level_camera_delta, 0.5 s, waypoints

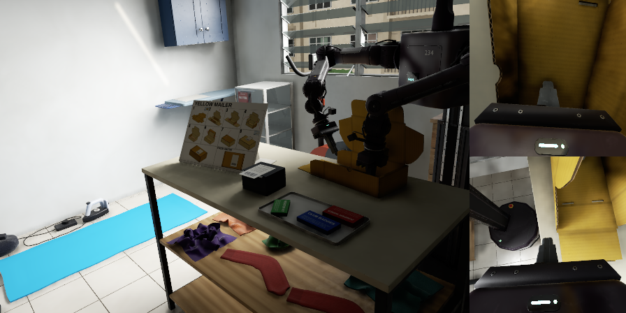R 379 490 1423, 30 84 -46, -82 -1 -57, 0. L 427 521 1145, -4 99 12, 83 -3 56, 0. Base. Camera 1337, -3 32 95, 100 9 0

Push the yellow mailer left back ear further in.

R500500460500500499501 L500510500500500500501 B500500500
